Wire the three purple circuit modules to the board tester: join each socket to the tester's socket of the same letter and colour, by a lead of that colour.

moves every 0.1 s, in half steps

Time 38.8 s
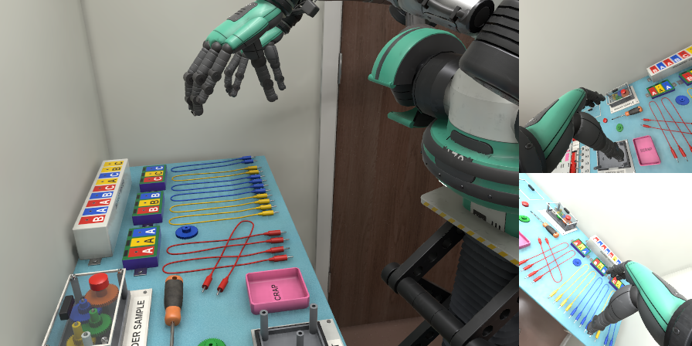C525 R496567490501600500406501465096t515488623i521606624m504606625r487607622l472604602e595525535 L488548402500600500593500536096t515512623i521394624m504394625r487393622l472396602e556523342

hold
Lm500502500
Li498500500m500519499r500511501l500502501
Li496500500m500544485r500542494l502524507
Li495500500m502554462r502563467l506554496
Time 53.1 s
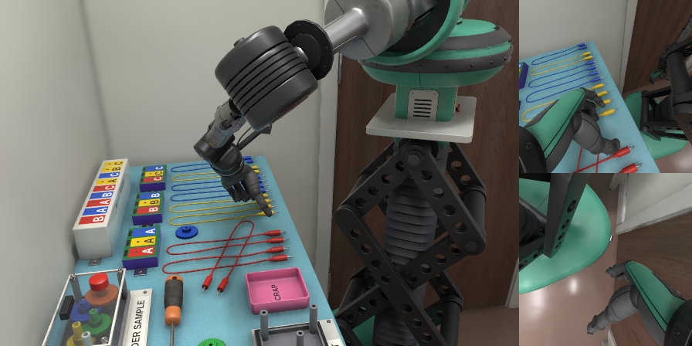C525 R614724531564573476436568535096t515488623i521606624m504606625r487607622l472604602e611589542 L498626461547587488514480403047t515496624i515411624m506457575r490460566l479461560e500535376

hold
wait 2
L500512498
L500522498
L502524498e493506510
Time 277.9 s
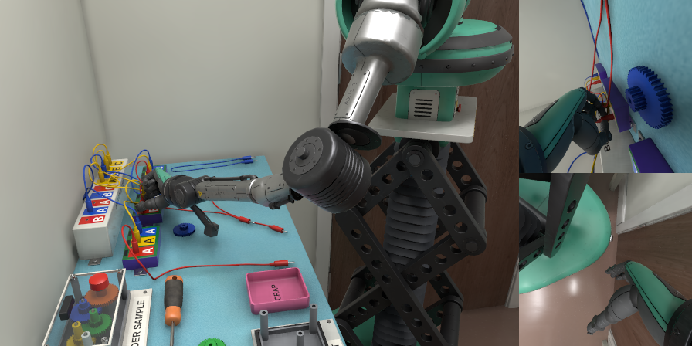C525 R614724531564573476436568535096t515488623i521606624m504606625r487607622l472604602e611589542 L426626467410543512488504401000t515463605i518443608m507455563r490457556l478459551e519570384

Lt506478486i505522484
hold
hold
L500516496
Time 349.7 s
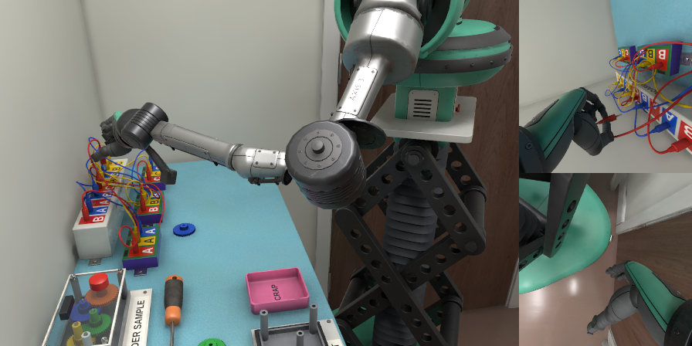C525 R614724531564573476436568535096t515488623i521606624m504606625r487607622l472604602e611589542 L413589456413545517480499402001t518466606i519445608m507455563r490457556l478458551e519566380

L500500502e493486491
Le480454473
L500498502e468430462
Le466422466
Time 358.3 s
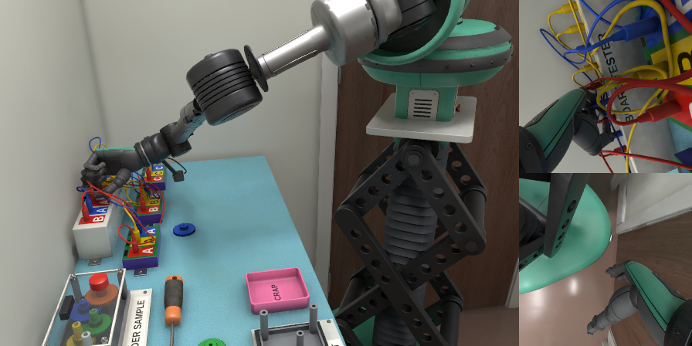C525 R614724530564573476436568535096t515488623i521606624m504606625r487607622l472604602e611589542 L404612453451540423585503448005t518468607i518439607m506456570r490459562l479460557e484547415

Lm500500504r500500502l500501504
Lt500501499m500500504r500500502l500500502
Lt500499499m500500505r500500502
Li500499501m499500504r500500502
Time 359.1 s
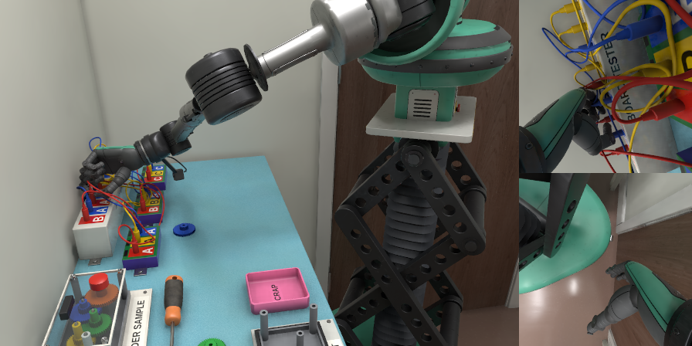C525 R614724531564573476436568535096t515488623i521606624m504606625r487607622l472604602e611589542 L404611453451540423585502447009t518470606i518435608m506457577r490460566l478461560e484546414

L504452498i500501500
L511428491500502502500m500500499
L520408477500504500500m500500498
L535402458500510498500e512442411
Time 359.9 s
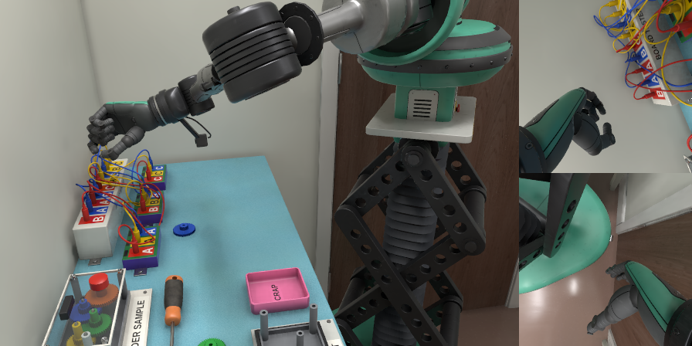C525 R614724531564573476436568536096t515488623i521606624m504606625r487607622l472604602e611589542 L421581433437542435573501431008t518470606i518436608m506457574r490460566l478461560e496528378

L583486391500526496500
L581500397500526496500
L574510405500524496500
L561514420500518496500e613458455
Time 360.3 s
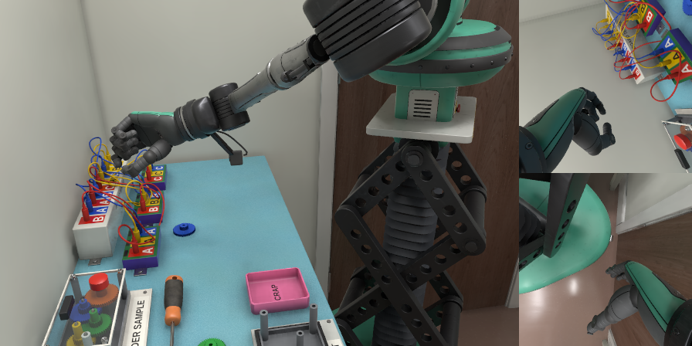C525 R614724530564573476436568536096t515488623i521606624m504606625r487607622l472604602e611589542 L437581412428544447559500419008t518470606i518436608m506457574r490460566l478461560e523517358

L546514439500512496500
L527510462500508498500
L511508481
hold
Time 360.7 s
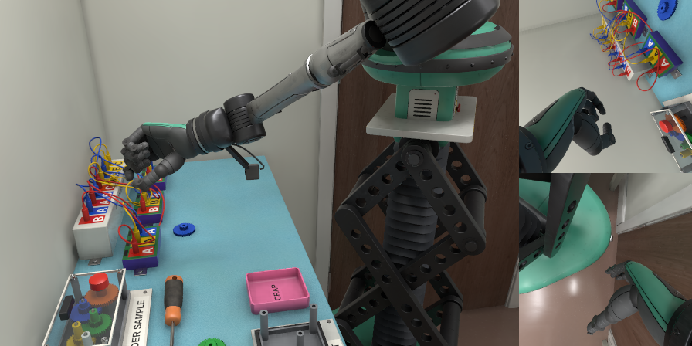C525 R614724530564573476436568535096t515488623i521606624m504606625r487607622l472604602e611589542 L442583406425545451555500416008t518470606i518436608m506457574r490460566l478461560e536513354

hold
hold
hold
hold
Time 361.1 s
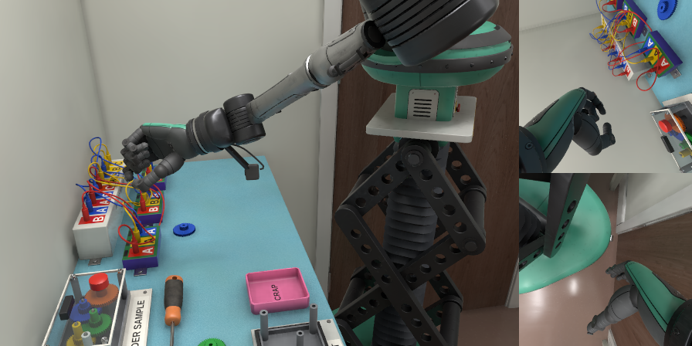C525 R614724530564573476436568535096t515488623i521606624m504606625r487607622l472604602e611589542 L442583406426545450555499417008t518470606i518436608m506457574r490460566l478461560e536513354

hold
hold
hold
hold
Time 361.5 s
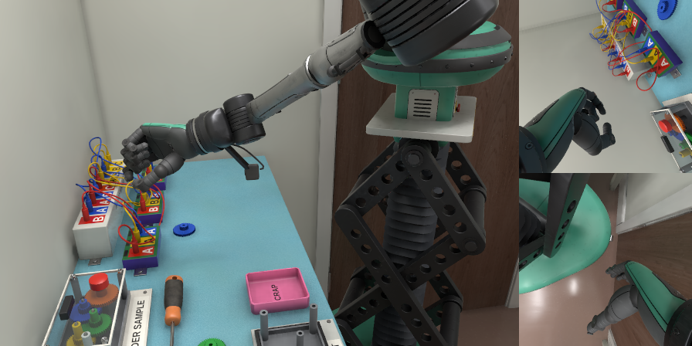C525 R614724531564573476436568535096t515488623i521606624m504606625r487607622l472604602e611589542 L442583406426545450555499417008t518470606i518436608m506457574r490460566l478461560e536513354

done
